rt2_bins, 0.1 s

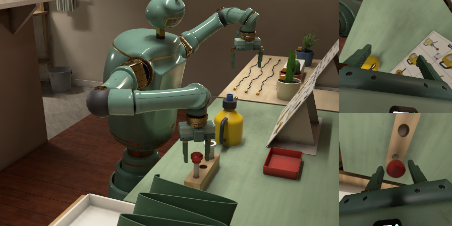R 416 -411 121, 1 1 -100, 87 50 1, 58. L 414 271 264, 0 2 -100, 90 44 1, 110. Base. Camera 800 -1543 743, -36 86 -36, 92 39 -1

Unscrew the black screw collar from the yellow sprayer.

0 128 128 137 128 128 128 120 128 128 128 128 128 128 0 128 128 128
